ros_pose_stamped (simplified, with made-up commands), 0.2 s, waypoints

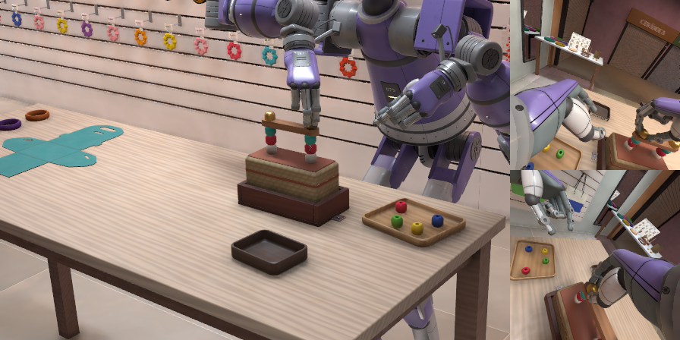R 541 108 204, 0 0 -100, 77 64 0, 15, tips 15 33 124, 23 63 125, 7 63 125, -10 41 57. L 513 259 226, 30 -76 -57, -93 -37 0, 22, tips 15 -21 125, 15 -73 125, 6 -44 74, -10 -40 66. Base. Camera 1855 1078 736, -71 -61 -36, -63 77 -5
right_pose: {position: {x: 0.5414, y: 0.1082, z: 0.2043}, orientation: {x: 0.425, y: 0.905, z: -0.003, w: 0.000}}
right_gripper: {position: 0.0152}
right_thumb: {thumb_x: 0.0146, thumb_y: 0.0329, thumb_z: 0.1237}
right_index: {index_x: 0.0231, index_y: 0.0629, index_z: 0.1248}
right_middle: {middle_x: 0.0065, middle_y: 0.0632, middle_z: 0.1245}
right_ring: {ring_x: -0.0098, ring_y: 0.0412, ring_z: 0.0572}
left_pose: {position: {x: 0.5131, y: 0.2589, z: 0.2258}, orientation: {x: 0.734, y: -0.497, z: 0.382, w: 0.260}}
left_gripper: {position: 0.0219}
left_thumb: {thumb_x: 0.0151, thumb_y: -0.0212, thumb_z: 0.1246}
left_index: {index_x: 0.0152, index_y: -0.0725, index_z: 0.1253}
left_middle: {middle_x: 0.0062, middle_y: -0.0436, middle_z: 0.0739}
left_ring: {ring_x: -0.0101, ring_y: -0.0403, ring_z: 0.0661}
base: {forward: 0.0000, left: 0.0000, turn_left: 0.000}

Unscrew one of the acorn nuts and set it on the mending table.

right_pose: {position: {x: 0.5420, y: 0.1079, z: 0.2034}, orientation: {x: 0.209, y: 0.978, z: -0.001, w: -0.004}}
right_gripper: {position: 0.0002}
right_thumb: {thumb_x: 0.0157, thumb_y: 0.0452, thumb_z: 0.1200}
right_index: {index_x: 0.0222, index_y: 0.0569, index_z: 0.1231}
right_middle: {middle_x: 0.0060, middle_y: 0.0567, middle_z: 0.1224}
right_ring: {ring_x: -0.0097, ring_y: 0.0413, ring_z: 0.0571}
left_pose: {position: {x: 0.5133, y: 0.2594, z: 0.2258}, orientation: {x: 0.734, y: -0.497, z: 0.382, w: 0.260}}
left_gripper: {position: 0.0223}
left_thumb: {thumb_x: 0.0152, thumb_y: -0.0208, thumb_z: 0.1246}
left_index: {index_x: 0.0150, index_y: -0.0727, index_z: 0.1253}
left_middle: {middle_x: 0.0061, middle_y: -0.0434, middle_z: 0.0732}
left_ring: {ring_x: -0.0101, ring_y: -0.0403, ring_z: 0.0662}
base: {forward: -0.0001, left: 0.0001, turn_left: 0.000}
